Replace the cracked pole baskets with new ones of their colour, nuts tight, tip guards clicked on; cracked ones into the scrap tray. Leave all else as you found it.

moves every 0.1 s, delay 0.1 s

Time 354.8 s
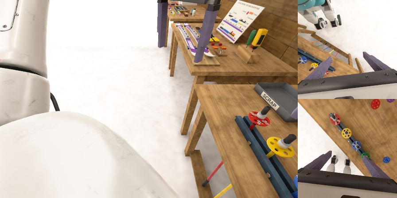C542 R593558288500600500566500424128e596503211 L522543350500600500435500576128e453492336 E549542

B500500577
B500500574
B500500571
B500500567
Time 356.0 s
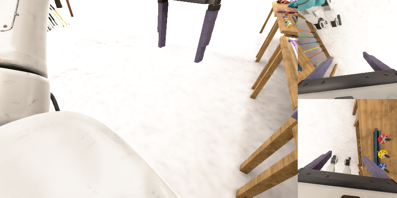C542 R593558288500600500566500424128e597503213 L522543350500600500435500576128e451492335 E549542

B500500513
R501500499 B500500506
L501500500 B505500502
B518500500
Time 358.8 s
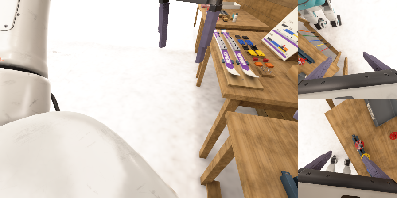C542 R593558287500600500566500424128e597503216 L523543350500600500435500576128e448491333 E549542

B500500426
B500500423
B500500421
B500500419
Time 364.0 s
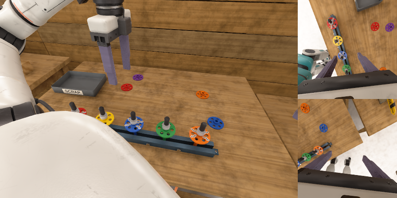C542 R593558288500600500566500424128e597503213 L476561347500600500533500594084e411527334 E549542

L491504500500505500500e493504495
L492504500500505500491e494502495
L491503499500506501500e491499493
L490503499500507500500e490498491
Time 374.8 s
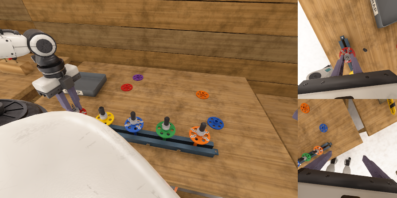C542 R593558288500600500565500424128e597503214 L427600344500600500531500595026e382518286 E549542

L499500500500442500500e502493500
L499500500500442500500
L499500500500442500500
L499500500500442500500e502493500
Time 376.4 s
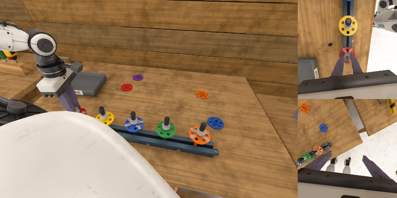C542 R593558288500600500566500424128e597503214 L427600344500600500508500400026e390501287 E549542

L500500500500465500500e504494501
L500500500500489500500
L500500500500520500500
L500500500500546500500
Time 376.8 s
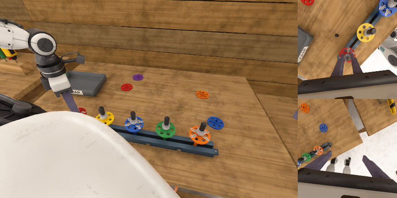C542 R593558288500600500565500424128e597503214 L427600344499600500557500418026e392498288 E549542

L500500500500556500500
L501500500500558500500
L500500500500559500500e492515498
L500500500500559500500
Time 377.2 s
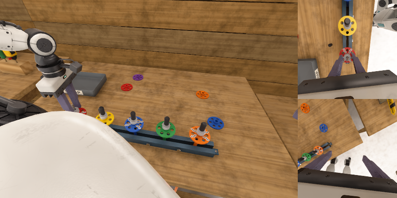C542 R593557288500600500566500424128e597503214 L427600344500600501483500401037e389502287 E549542

L500500500500558500500
L500500500499558500500
L500500500499558500500e495513501
L500501500500558500500
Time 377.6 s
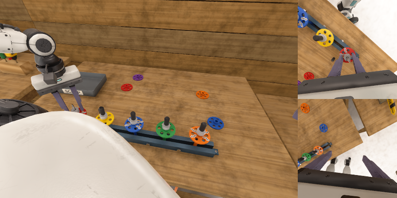C542 R593558288500600500566500424128e597503214 L427600344500600500413500451037e386508286 E549542

L500500500501559500500
L500500500500559501500
L500500500500558501500e497509501
L500500500500558500500
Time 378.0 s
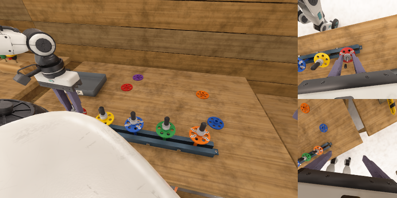C542 R593558288500600500566500424128e597503214 L427600344501600500404501526037e384512286 E549542

L500500500500558500500
L500500500500558500500e497510500
L500500500500559500500
L499500500500559500500
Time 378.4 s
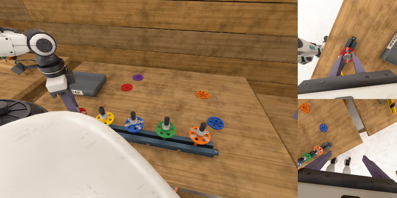C542 R593558288500600500566500424128e597503214 L427600344500600500459500591037e383516286 E549542

L500500500500558500500e498508500
L500500500500558500500
L500500500500558500500
L500500500500558500500e498506499
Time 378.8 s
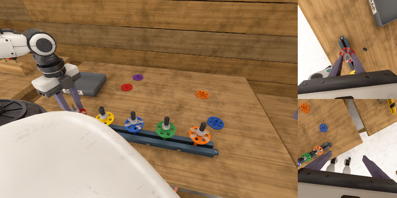C542 R593558288500600500565500424128e597503214 L427600344500600500554500584037e382520286 E549542

L500500500500559500500
L500500500500559500500
L500500500500558500500e498507499
L500500500500554500463
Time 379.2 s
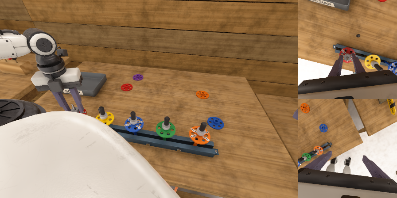C542 R593558288500600500566500424128e597503214 L427600344500600500599500511037e382522286 E549542

L500500500500536500500
L500500500500516500500
hold
hold
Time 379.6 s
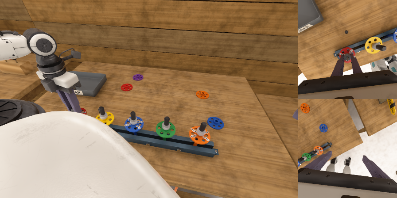C542 R593558288500600500566500424128e597503214 L427600344500600500591500458025e381523286 E549542

hold
hold
L500500500500475500500
L500500500500451500500e500499500
L500500500500442500500
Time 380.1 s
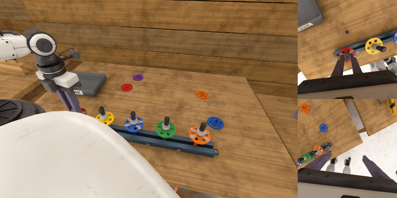C542 R593558288500600500566500424128e597503214 L427600344500600500595500470025e381523286 E549542

L500500500500442500500
L500500500500442500500
L500500500500441500500e501496500
L500500500500441500500
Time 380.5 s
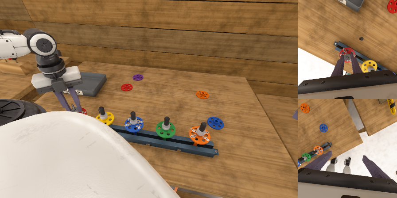C542 R593558288500600500566500424128e597503214 L427600344500600500584500554025e382520286 E549542

L500500500500442500500
L500500500500442500500
L500500500500441500500e501494499
L500500500500441500500
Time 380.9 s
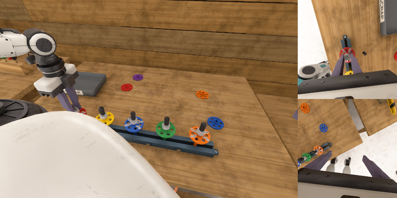C542 R593558288500600500565500424128e597503214 L427600344500600500511500599025e383517286 E549542

L500500500500442500500
L500500500500442500500e502493500
L500500500500442500500
L500500500500442500500
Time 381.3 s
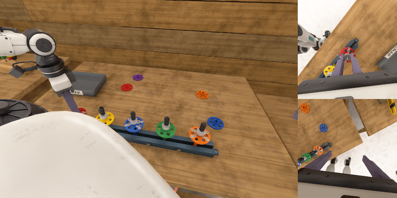C542 R593558288500600500566500424128e597503214 L427600344500600500430500571025e383515286 E549542

L500500500500441500500e503492500
L500500500500441500500
L500500500500442500500
L500500500500442500500
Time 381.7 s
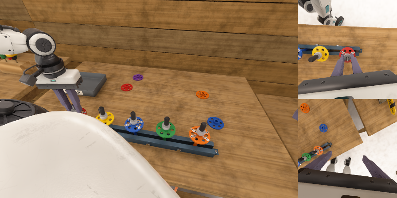C542 R593558288500600500565500424128e597503214 L427600344500600500400500502025e385511286 E549542

L500500500500441500500e504491501
L500500500499441500500
L500500500499442500500
L500500500500442500500
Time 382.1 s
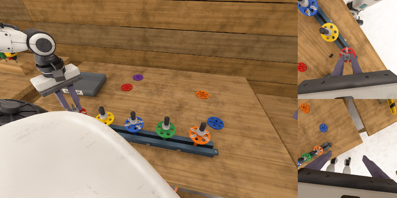C542 R593558288500600500566500424128e597503214 L427600344500600501436500424025e387506286 E549542

L500500500500442500500e506489502
L500500500500442500500
L500500500500445500512
L500500500500464500500
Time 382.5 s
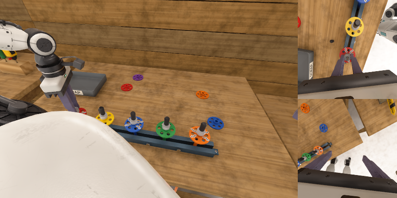C542 R593558288500600500566500424128e597503214 L427600344500600500528500404025e390500287 E549542

L500500500500489500500
L500500500500520500500
L500500500500545500500
L500500500500557500500e491517498
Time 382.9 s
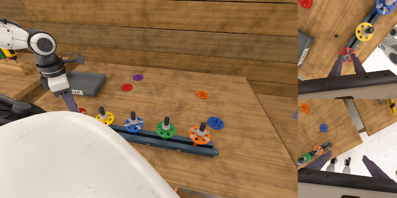C542 R593558288500600500566500424128e597503214 L427600344500600500546500411037e391498287 E549542

L500500500499559500500
L500500500500558500500
L500500500500558500500
L500500500500558500500
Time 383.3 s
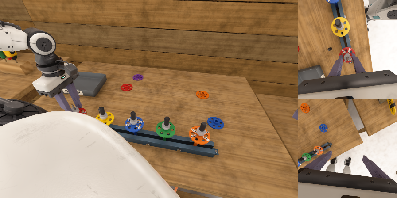C542 R593558288500600500566500424128e597503213 L427600344500600500461500408037e388505286 E549542

L500501500500559501500e494513499
L500500500500559501500
L500500500500558500500
L499500500500558500500
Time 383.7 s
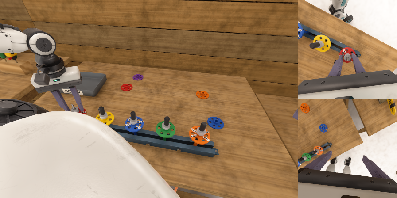C542 R593557288500600500565500424128e597503214 L427600344500600500408500461037e385510286 E549542

L500500500500558500500e496511500
L500500500500558500500
L500500500500558500500
L500500500500559501500e497509501
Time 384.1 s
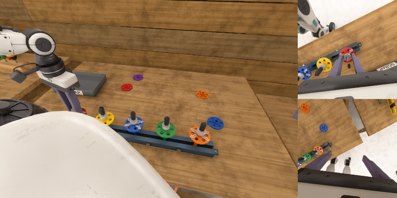C542 R593558288500600500566500424128e597503214 L427600344501600500417501556037e384514285 E549542

L500500500500559501500
L500500500500558500500
L500500500500558500500e498508499
L500500500500558500500
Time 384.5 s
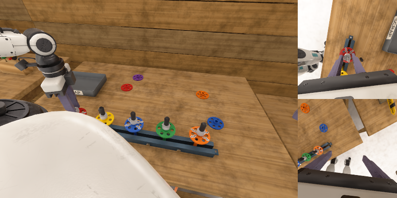C542 R593558288500600500566500424128e597503214 L427600344500600500491500600037e383517286 E549542

L500500500500559500500
L500500500500559500500e497509499
L500500500500558500500
L500500500500558500500
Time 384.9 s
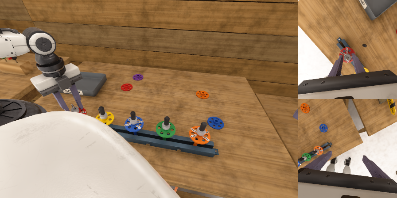C542 R593557288500600500566500424128e597503214 L427600344500600500572500570037e382521286 E549542

L500500500500558500500
L500500500500558500500e498507499
L500500500500555500463
L500500500500536500500
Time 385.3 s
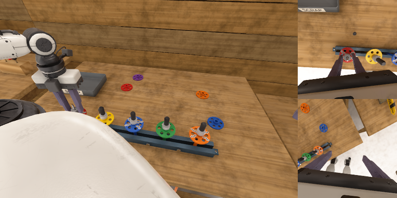C542 R593558288500600500566500424128e597503214 L427600344500600500599500489037e381523285 E549542

L500500500500515500500
L500500500500504500500
hold
hold
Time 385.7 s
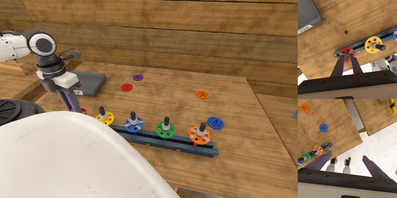C542 R593558288500600500566500424128e597503214 L427600344500600500590500456026e381524285 E549542

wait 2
L500500500500476500500
L500500500500451500500e500497499
L500500500500442500500
L500500500500442500500
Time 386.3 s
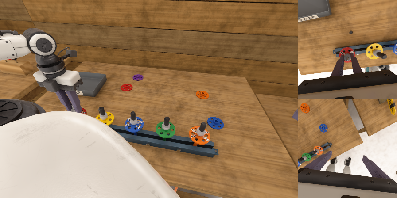C542 R593558288500600500565500424128e597503214 L427600344500600500600500491026e381523286 E549542

L500500500500442500500e501495500
L500500500500441500500
L500500500500441500500
L500500500500442500500e500495498
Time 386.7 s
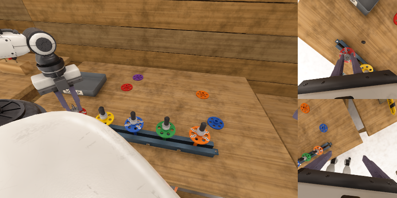C542 R593558288500600500566500424128e597503214 L427600344500600500578500563026e382520286 E549542

L500500500500442500500
L500500500500441500500
L500500500500441500500e502493500
L500500500500442500500
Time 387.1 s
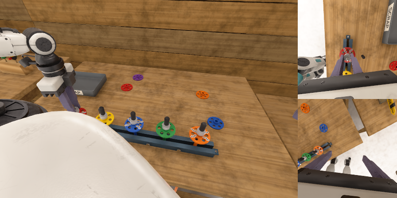C542 R593558288500600500566500424128e597503214 L427600344500600500489500599026e383517286 E549542

L500500500500442500500
L500500500500442500500e502492499
L500500500500441500500
L500500500500441500500
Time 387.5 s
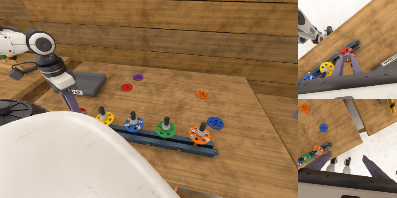C542 R593558288500600500566500424128e597503214 L427600344500600500416500555026e384514285 E549542

L500500500500442500500e503492501
L500500500500442500500
L500500500500442500500
L500500500500442500500
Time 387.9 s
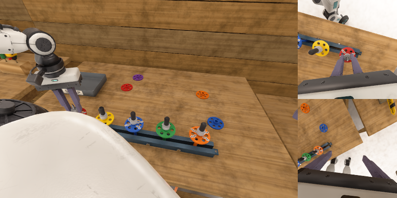C542 R593558288500600500566500424128e597503214 L427600344500600500405500470026e385510286 E549542

L500500500500441500500e504491501
L500500500500441500500
L500500500500442500500
L500500500500442500500
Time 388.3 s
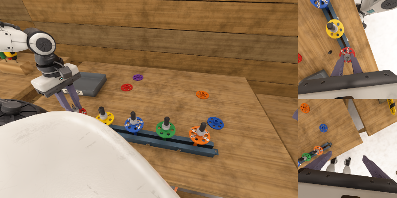C542 R593558288500600500566500424128e597503214 L427600344500600500453500412026e387505286 E549542

L500500500500441500500
L500500500500445500511e507489502
L500500500500464500500
L500500500500489500500
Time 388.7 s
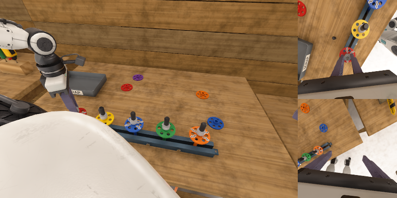C542 R593558288500600500565500424128e597503214 L427600344500600500547500412026e391499287 E549542

L500500500500520500500
L500500500500546500500
L500500500500557500500
L500500500500558500500
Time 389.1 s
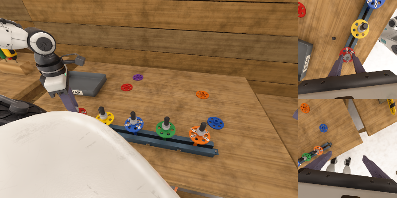C542 R593558288500600500566500424128e597503214 L427599344500600500526500403037e390500287 E549542

L500500500500558500500e492515498
L500500500500558500500
L500501500500558500500
L500501500500558501500
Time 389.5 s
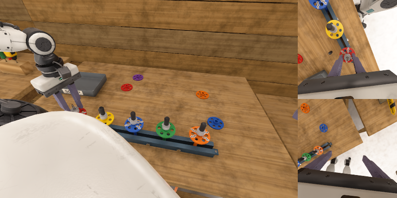C542 R593558288500600500566500424128e597503214 L427600344500600501442501418037e387506286 E549542

L500500500500558501500e495513500
L500500500500558500500
L500500500499557500500
L500500500500554501463
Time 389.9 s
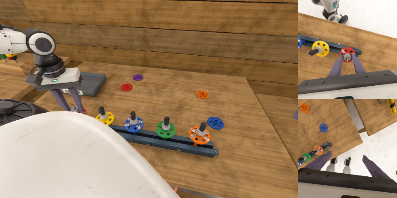C542 R593558288500600500565500424128e597503214 L427600344501600500400501493037e385511285 E549542

L500500500500536500500
L500500500500511500500
L500499500500480500500e500500500
L500499500500455500500
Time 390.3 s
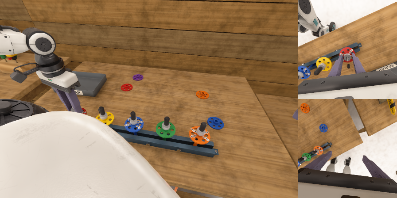C542 R593558288500600500565500424128e597503214 L427600344500600500410500543027e384513286 E549542

L500498500500444500500
L500498500500442500500
L500498500500441500500e504491500
L500497500500441500500
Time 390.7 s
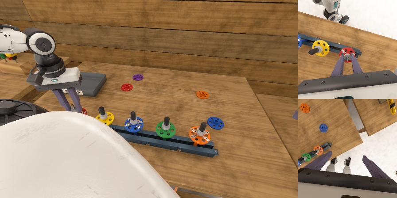C542 R593558288500600500565500424128e597503213 L427600344500600500405500469026e385509286 E549542

L500497500500442500500
L500497500500442500500
L500497500500442500500e505489501
L500497500500442500500
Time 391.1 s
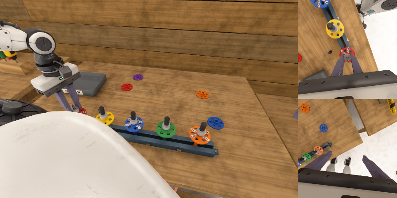C542 R593557288500600500566500424128e597503213 L427599344500600500464500407026e388504286 E549542

L500499500500442500500
L500501500500446500500
L500501499500467500500
L500500499500488500500
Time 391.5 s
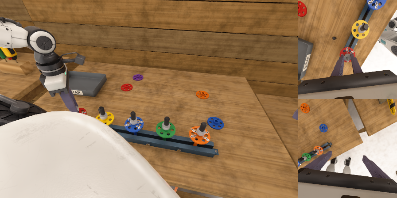C542 R593558288500600500566500424128e597503214 L427599344500600500547500412026e391498287 E549542

hold
hold
L500486500
L500471500
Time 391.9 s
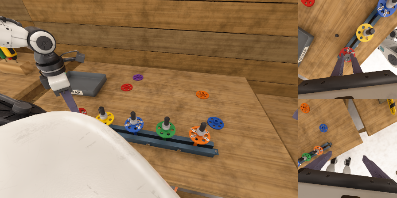C542 R593558288500600500566500424128e597503214 L427599344500600500556500417026e392497287 E549542

L499459501e500496484
L499458504500501500500e496504489
L498481516500504500500e492515508
L496510528499506500500e495518528
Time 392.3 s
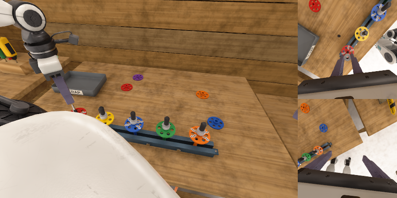C542 R593558288500600500565500424128e597503214 L427583345500600501556501417026e391496281 E549542

L495532533499506500500
L496541532500506500500e504511535
L496543530501506500500
L496544529502505500500
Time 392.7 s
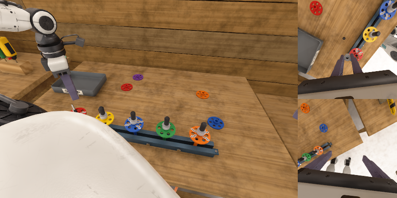C542 R593557288500600500566500424128e597503213 L425593357500600499548499412026e391503295 E549542

L496546526502505500500
L497547521501504501500
L498546513
L499542507501501500500
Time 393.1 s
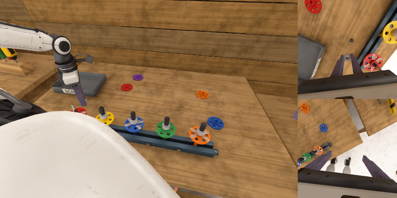C542 R593558288500600500566500424128e597503213 L424613369500600499542499409026e393512309 E549542

L499531503501501500500
L499519501
L500508499
L500502499
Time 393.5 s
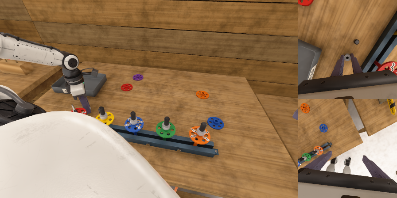C542 R593558288500600500566500424128e597503213 L423627371500600500540500409026e395517315 E549542

hold
hold
L500500500500500500518
hold
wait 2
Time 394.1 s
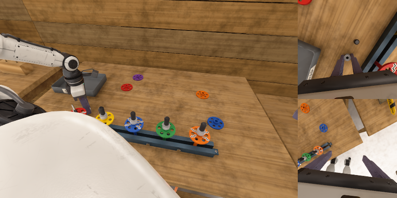C542 R593558288500600500566500424128e597503214 L423627370500600500541500409035e395517315 E549542

hold
hold
L500492500500507500500
L500478500500518500500
L500464498500530500500
